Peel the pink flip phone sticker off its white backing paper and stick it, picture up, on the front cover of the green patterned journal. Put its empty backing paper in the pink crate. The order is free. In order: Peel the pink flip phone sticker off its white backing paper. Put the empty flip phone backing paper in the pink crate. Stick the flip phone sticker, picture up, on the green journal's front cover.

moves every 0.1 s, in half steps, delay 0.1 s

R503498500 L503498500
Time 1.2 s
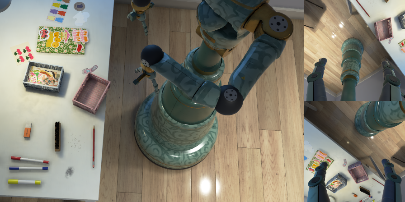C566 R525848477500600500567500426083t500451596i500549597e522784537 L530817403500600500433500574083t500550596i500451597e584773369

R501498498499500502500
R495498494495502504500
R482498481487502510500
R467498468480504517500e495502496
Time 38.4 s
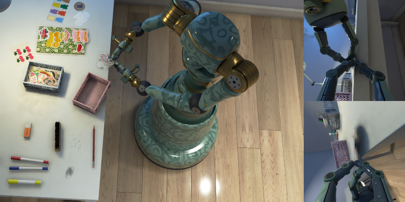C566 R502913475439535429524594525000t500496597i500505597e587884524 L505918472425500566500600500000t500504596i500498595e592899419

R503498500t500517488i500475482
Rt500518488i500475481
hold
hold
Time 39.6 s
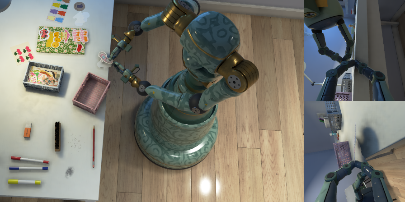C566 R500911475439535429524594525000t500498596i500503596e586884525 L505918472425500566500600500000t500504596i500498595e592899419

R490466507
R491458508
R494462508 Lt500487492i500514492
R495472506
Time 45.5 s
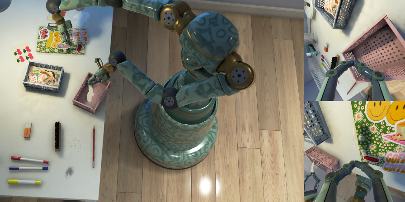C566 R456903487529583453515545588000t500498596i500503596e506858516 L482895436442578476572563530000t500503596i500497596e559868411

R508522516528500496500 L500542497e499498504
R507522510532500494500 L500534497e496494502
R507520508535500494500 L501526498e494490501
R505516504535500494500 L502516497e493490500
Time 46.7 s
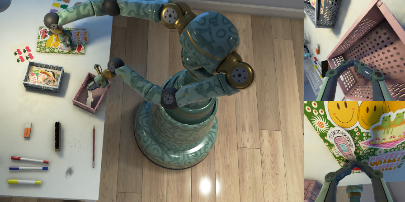C566 R457912491536593494516500599000t500498596i500503596e503860507 L481906435442578476572563530000t500503596i500497596e559867410

R504498501500486500500
R504498501500480500500
R506498502500478500500
R506498502500484500500
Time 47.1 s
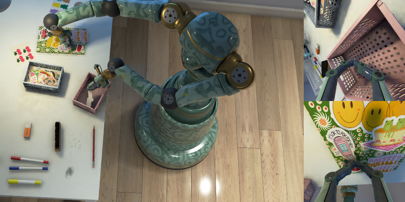C566 R457912491536593498505500600000t500498596i500503596e502860506 L481906435442578476572563530000t500503596i500497596e559867410

R504500501502492501500
hold
hold
hold
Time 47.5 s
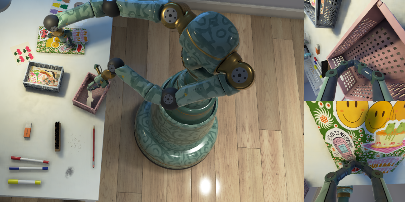C566 R457912491536593501500499600000t500498596i500503596e502860506 L481906435442578476572563530000t500503596i500497596e559867410

hold
R506500499
R506502499
hold
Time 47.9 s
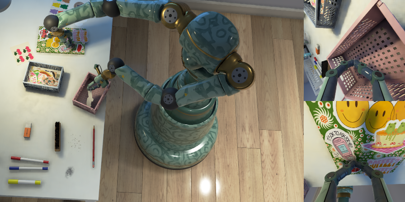C566 R457913491536593501500499600000t500498596i500503596e502860506 L481906435442578476572563530000t500503596i500497596e559867410

hold
hold
hold
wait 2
R504498498506498502500t500510495i500485492 Lt500494497i500510495
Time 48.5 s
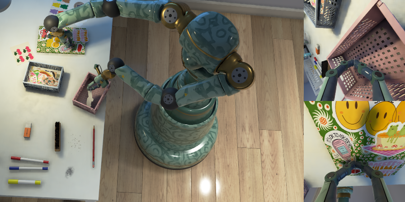C566 R457913491536593501500499600000t500498596i500503596e502860506 L481906435442578476572563530000t500503596i500497596e559867410

R504498495510498503500t500501500i500498500 Lt500499500i500501500
R505496494513500502500t500498500i500502500 Lt500502500i500498500
R505496494516500502500t500496500i500504500 Lt500504500i500496500
R504498495513500502500i500503499 Lt500509500i500491500
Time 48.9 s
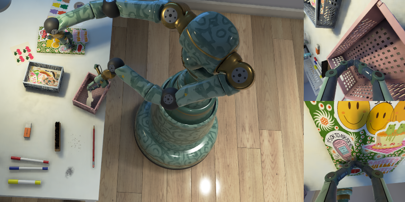C566 R457913491535593507499493600000t500497596i500505597e502860505 L481906435442578476572563530000t500504596i500496597e559867410

R504498498509500502500 Lt500513500i500487500
R504496498506500502500 Lt500510500i500490500
hold
hold
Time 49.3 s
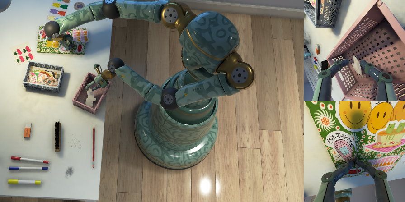C566 R457913490534593515499485599003t500494596i500508596e502860504 L481906435442578476572563530021t500517596i500484597e559867410

R504498501
hold
hold
R503498500504500498500t500499500
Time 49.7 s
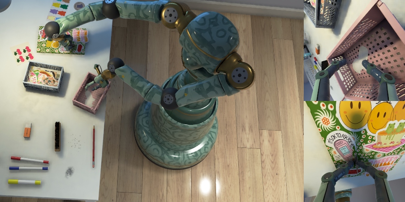C566 R457913490534593515499485599004t500494596i500508596e502860504 L481906435442578476572563530024t500518596i500483596e559867410

R503500500508498499500
R504502498510496500500
R506502499510496500500t500499500i500499499
R506502499510496500500 L503498500
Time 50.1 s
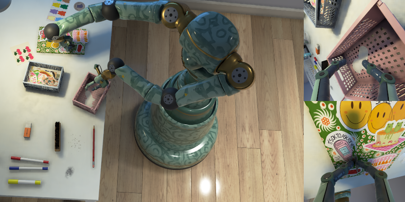C566 R457914490534592520497479598003t500494595i500508596e501861502 L481906435442578476572563530024t500518596i500483596e559867410

R504504501510496500500
Rt500498501
R504502501i500499500
Rt500497502
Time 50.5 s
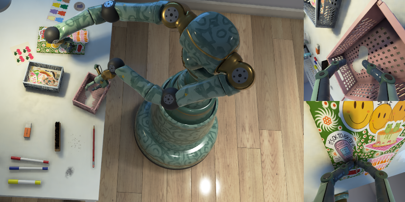C566 R457914490534591526495474597002t500495594i500508596e501861501 L481906435442578476572563530024t500518596i500483596e559867411

Rt500496502
hold
R504506501504500501500
R504508501506498499500t500495503
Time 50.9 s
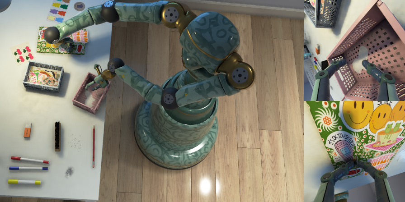C566 R457914490534591526495474597002t500495594i500508596e501861500 L481906435442578476572563530024t500518596i500483596e559867411

hold
Rt500493504
R505506504502500501500
Rt500492504
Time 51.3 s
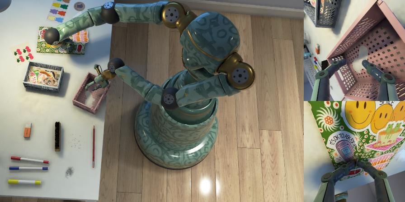C566 R457914489534590528494472596001t500496594i500507596e500861499 L481906435442578476572563530024t500518596i500483596e558867411

hold
Rt500498502i500506500
Rt500501500i500519500
Rt500499500i500535498
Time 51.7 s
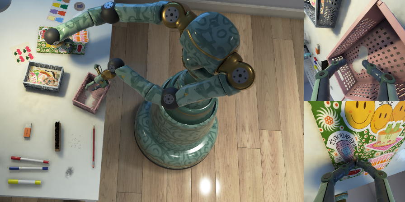C566 R457914489533590529494472596002t500496594i500509596e501861499 L481906435442578476572563530024t500518596i500483596e558867411

Rt500499501i500539496
Rt500496502i500535494
R504498501i500527493
hold
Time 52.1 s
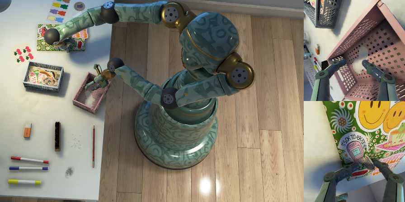C566 R457915490533590529494472596028t500503590i500541595e501861500 L481906435442578476572563530024t500518596i500483596e559867410

Ri500504498
Ri500489503
Ri500484505
Ri500485504
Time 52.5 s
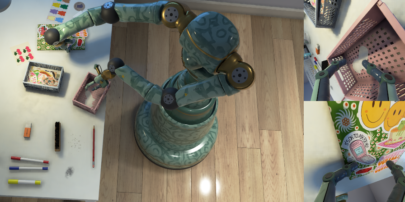C566 R457915490533590529494471596040t500500591i500551592e501861499 L481906435442578476572563530024t500518596i500483596e559867410

hold
hold
R504492498 L506486502
R504486498 L510474503
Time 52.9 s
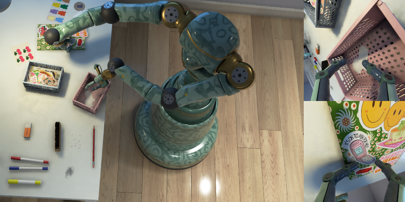C566 R457915490533590529494471596026t500500591i500537596e501861499 L481906435442578476572563530024t500518596i500483596e559867410

R504482501i500499500 L513470502
R504482501i500499501 L512472504
R504488501 L508482503
Ri500500501
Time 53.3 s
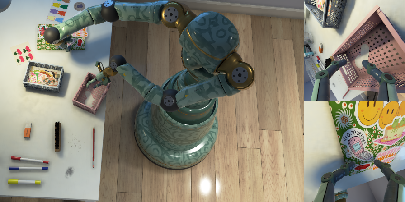C566 R457912490533590529494471596029t500496594i500536596e501860501 L483901436442578476572563530024t500518596i500483596e558866408

hold
hold
R504496501499508504500t500475503i500494500 L506482499
R503496502500516507500t500474503 L509466502
R502496504497524510500i500494500 L519450504
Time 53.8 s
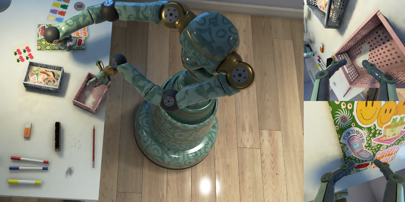C566 R457911490533591527499472596038t500485596i500534597e501860502 L483898436442578476572563530024t500518596i500483596e558865407

R501498506496530515500 L531440508
R501496506498532516500 L545438513
R501496506498532516500 L554444518e498486483
R501496506496532515500 L548456516
